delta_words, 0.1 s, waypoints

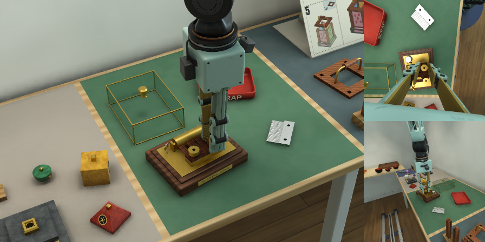R 36 779 848, 0 100 0, 32 0 -95, 32. Camera 862, -2 66 75, 100 4 0

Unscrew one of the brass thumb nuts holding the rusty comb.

R right 1 tipaway 0 close 32
